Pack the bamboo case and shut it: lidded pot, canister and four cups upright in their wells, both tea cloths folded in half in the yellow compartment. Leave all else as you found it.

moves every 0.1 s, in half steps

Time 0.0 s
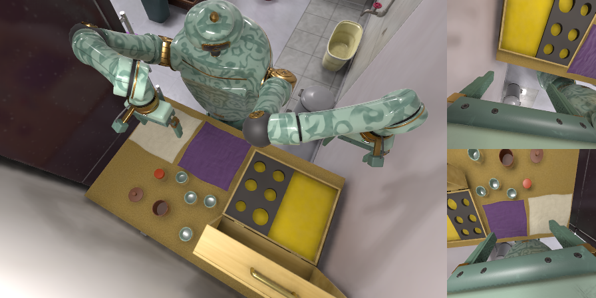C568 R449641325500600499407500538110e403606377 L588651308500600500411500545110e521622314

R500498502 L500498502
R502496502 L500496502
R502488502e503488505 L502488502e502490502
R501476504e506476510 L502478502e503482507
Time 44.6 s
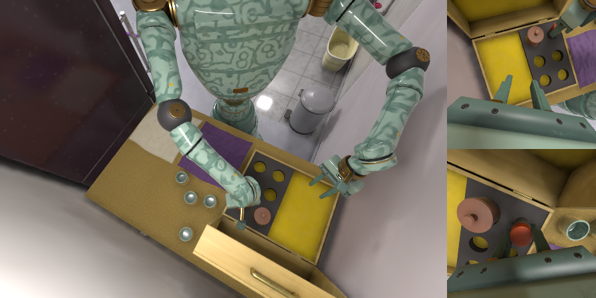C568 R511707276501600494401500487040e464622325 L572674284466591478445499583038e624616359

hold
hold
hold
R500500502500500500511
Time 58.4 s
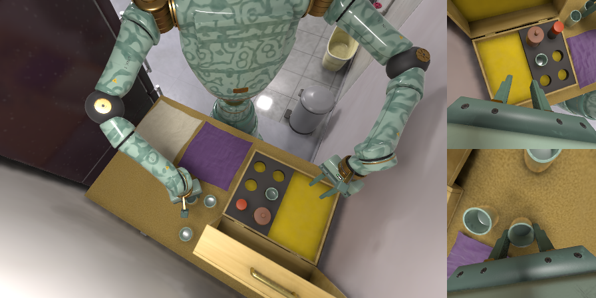C568 R461715284503600492407500464047e418618330 L572674284466591478445499583038e624616359

R499456504
R510432508
R528420514
R562440518
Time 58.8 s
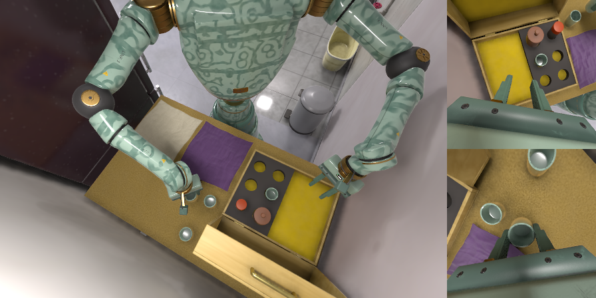C568 R464702286503600491407500464047e414610330 L572673284466591478445499583038e624616359

R592472520
R606492519
R608496520500498500500
R608498522
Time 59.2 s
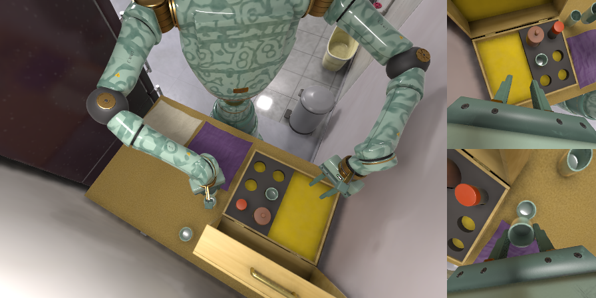C568 R485698290503600492407500463047e428609324 L572674284466591478445499583038e624616359

R608498522
R607498524
R605500523
R602504520
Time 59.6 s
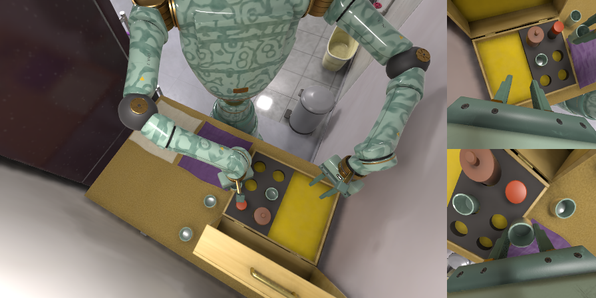C568 R509698294503600492407499463047e447611321 L572674284466591478445499583038e624616359

R594510519
R561522513
R527530508
R506522501
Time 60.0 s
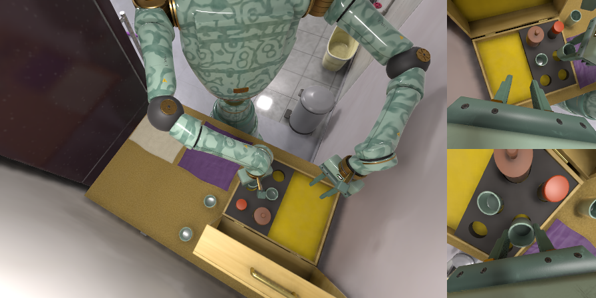C568 R522702297503600492407499463047e460616323 L572674284465591478445499583038e624616359

hold
hold
hold
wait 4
R498500502
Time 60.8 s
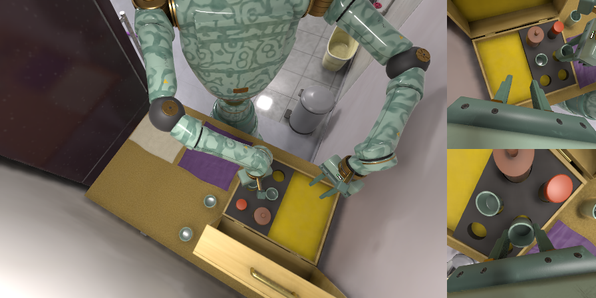C568 R523704297503600491407500463047e460617323 L572674284466591478445499583038e624616359

R498504502
R500510502
R500510502
R500510502
